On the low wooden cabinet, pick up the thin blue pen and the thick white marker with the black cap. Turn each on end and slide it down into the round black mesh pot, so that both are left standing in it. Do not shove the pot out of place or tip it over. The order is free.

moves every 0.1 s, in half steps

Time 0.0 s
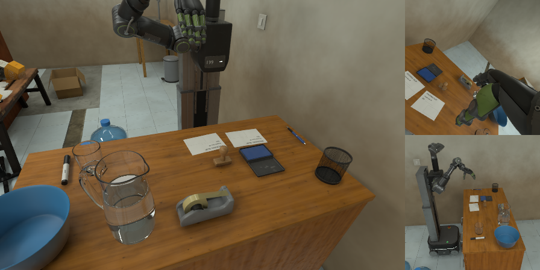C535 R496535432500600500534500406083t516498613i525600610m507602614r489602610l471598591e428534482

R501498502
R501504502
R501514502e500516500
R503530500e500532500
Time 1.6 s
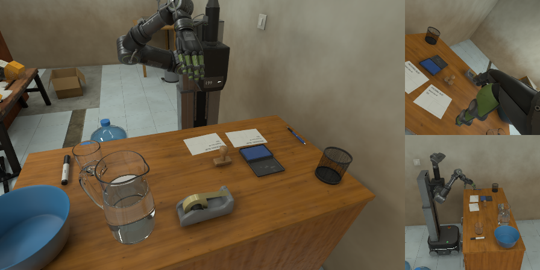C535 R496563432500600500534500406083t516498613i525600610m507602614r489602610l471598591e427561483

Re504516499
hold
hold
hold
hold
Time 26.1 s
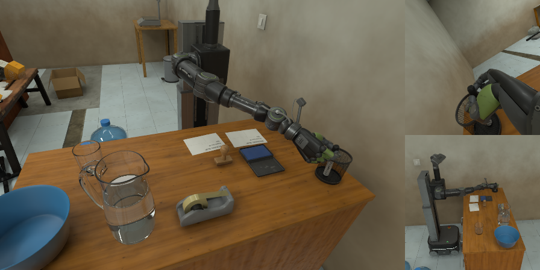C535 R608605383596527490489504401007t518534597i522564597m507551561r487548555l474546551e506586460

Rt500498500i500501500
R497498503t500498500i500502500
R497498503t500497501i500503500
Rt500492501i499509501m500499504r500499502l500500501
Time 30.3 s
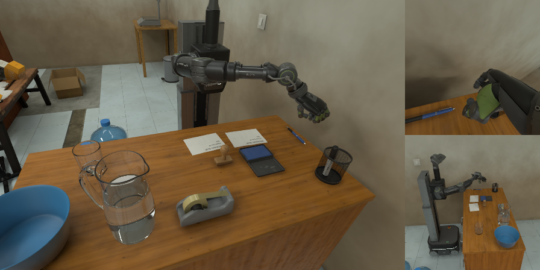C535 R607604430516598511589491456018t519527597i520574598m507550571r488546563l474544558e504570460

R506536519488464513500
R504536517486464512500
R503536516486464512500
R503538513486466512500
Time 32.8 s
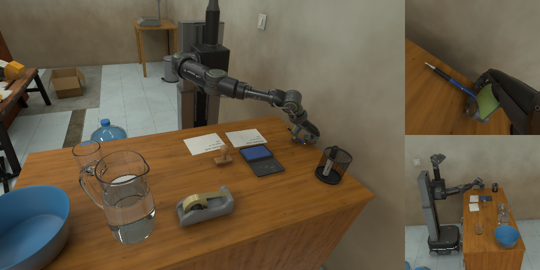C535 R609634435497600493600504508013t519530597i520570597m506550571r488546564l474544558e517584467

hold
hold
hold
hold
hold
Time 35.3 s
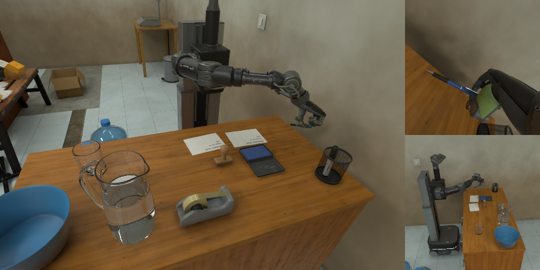C535 R609614433506595470599499516001t519538596i522560596m507549564r488546558l475544554e509574462

R500456494468484485500
R501458492467484483500t501506497m500500498r500501498l500500498
R499458490469484482500
R499462490470484481500
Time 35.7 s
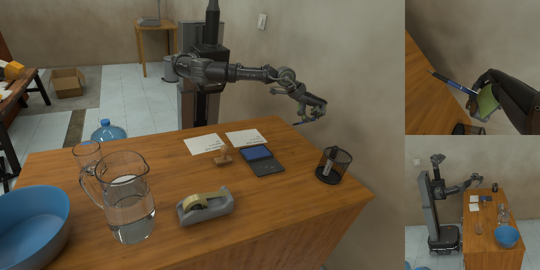C535 R610605430521584451596492528001t519538596i522560596m507549562r488547556l475544552e502571459

R499464487470484481500
R499464487470484481500
R498466486470484481500
R500466484472484480500e472510490
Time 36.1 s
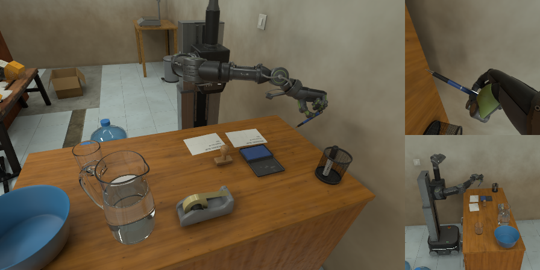C535 R610598427539568438590486541001t519538596i522560596m507549562r488547556l475544551e495569457

R500468482472486480500e475516490
R501468480470486478500
R503468479469486477500
R503470476470488478500
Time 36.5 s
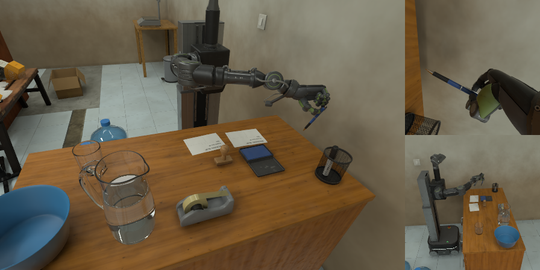C535 R611591422555546430582482554001t519538596i522560596m507549562r488547556l475544551e490572455

R502468472470490478500
R504466468468494478500
R507466465466498479500
R508466464466500482500
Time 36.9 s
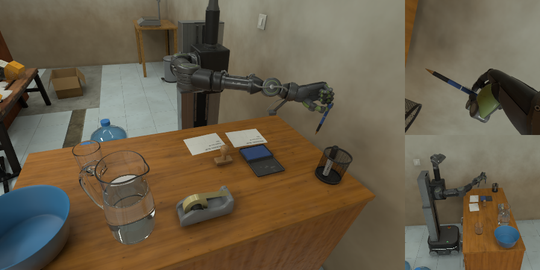C535 R612583414563520425578484561001t519538596i522560596m507549562r488547556l475544551e490575454

R510464460467506486500
R510466454467514492500
R511472451469522501500
R511476451471526506500
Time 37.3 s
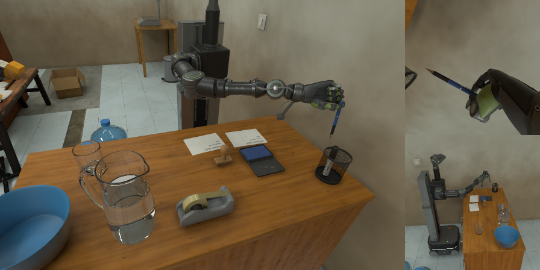C535 R614576404555499416584495555001t519538596i522560596m507549562r488547556l475544551e495583455

R510482454474528509500
R510488457478526511500
R510496457485518510500
R509498458492510507500
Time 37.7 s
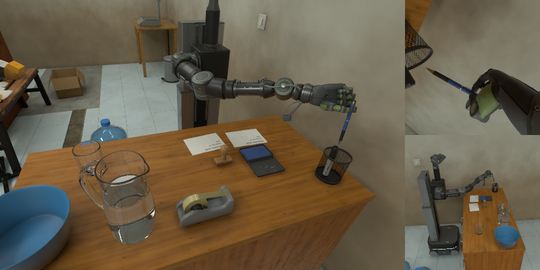C535 R616575394542491410591508541001t519538596i522560596m507549562r488547556l475544551e505585459

R502496472497506503500
R499494490
hold
hold
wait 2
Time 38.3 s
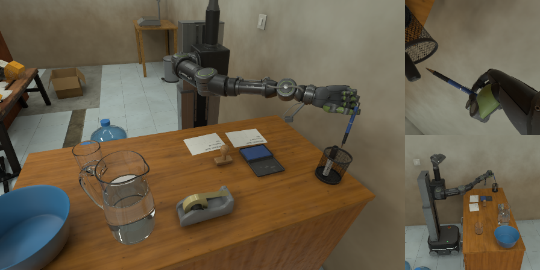C535 R616574392540490409591509539001t519538596i522560596m507549562r488547556l475544551e508582460

R505506509507500499500
R508514512516498497500
R507528505523498496500
R500540494523500496500e505506503
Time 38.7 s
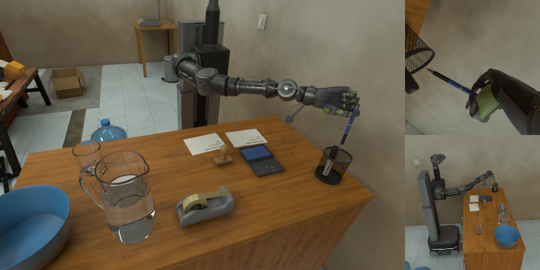C535 R617578393541499409591503541001t519538596i522560596m507549562r488547556l475544551e509582461

R498556491517500496500e507522502
R498566494511500498500
R499570498
R500568503
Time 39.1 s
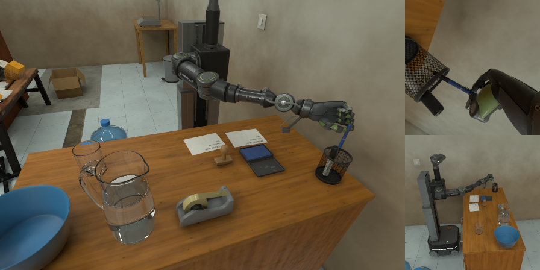C535 R617591391541507409591498541001t519538596i522560596m507549562r488547556l475544551e509587462

R500558503
R500544503
R498532501
R498524501
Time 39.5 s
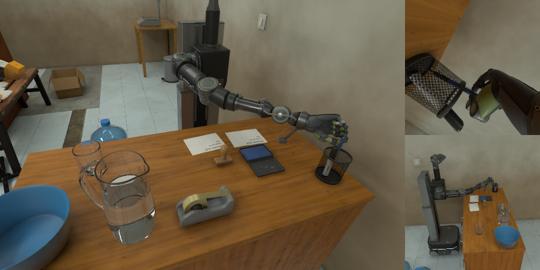C535 R617601391541507409591498541001t519538596i522560596m507549562r488547556l475544551e510593463

hold
R500502503
hold
hold
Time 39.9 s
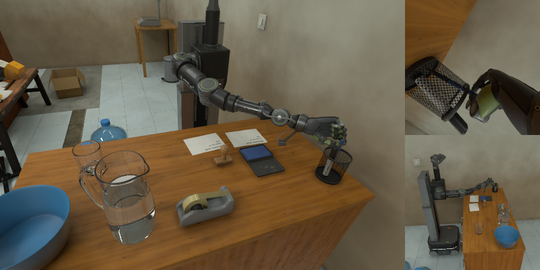C535 R617603391541507409591498541001t519538596i522560596m507549562r488547556l475544551e510594463

R500500503t501505498i500497499m500501499r500501499l500501500
R501500504t500502499i500499499m500501500r500500499l500501500
R502498506t500499500i500501500m500499500r500499500l500499500
R502498506t500498500i500501500m500499501r500499500l500499500
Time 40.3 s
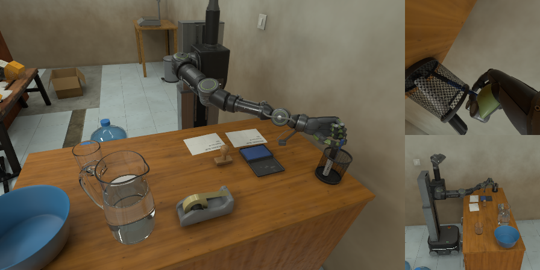C535 R617603391541507409591498541002t518537597i522561596m507550561r488547556l474545551e510594463

Rt500498500i500502501
R501498504t500497500i500502501
R501498504t500493501i499508501m500500504r500499502l500499502
Rt500495501i499508501m500500505r500500505l500500504
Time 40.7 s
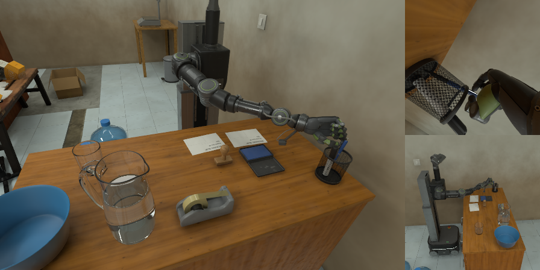C535 R618603392541507409591498541008t518533597i521565597m507549564r488546557l474544552e511595464

Rm500501506r500500504
Rm500501505r500500503l500500502
Rt500499500i499502500r500500504l500500503
R497488508t500493501i499507500m500500502l500500503
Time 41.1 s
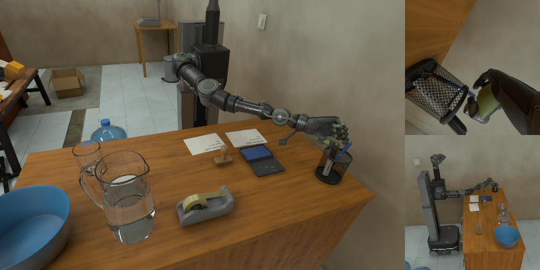C535 R618603392541507409591498541013t518531597i520570597m507550569r488546562l474544556e511595464

R493474514t500489501i498511500
R483454523501500502500t500490500i499510500m500500501
R472438529503500503500t500493500
R458430534507500508500e455512481
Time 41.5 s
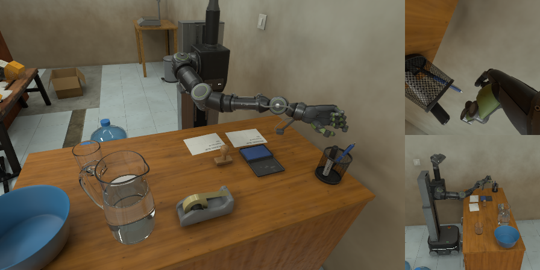C535 R615595396541508409591499541028t518520598i519580597m507550570r488546563l474544558e505599461

R449430539512500511500e449494475
R443438539513500512500e443474470
R439450537512500514500
R447464530509500511500
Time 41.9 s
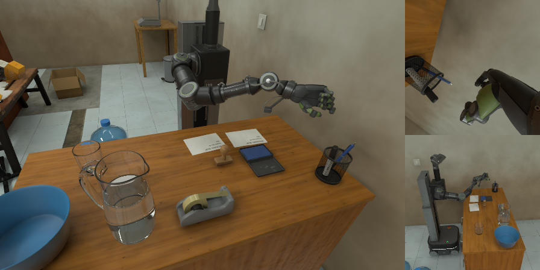C535 R603583403539519410591503541030t518519598i519581597m507550571r488546563l474544558e493596456

R460474524507500505500
R479486513504500502500
R492496507
hold
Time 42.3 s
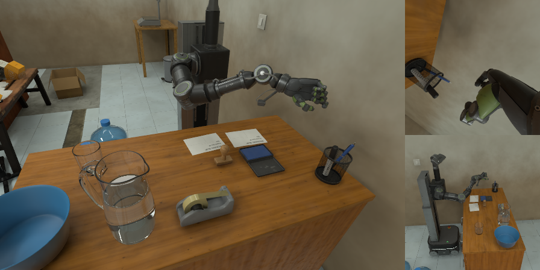C535 R597580406539522411591504541030t518519598i519581597m507550571r488546563l474544558e488595454

R503500503
hold
hold
hold
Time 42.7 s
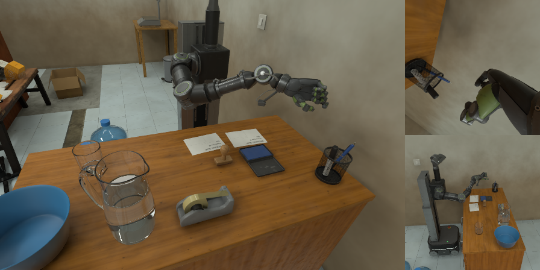C535 R597580406539523411591504541030t518519598i519581597m507550571r488546563l474544558e488595454

hold
hold
hold
hold
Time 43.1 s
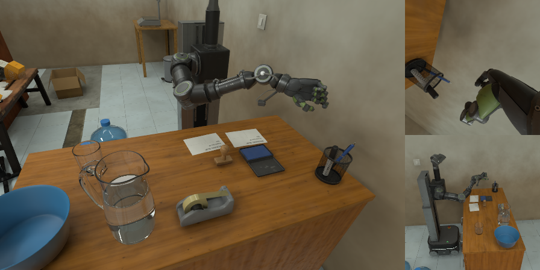C535 R597580406539523411591504541030t518519598i519581597m507550571r488546563l474544558e488595454

done
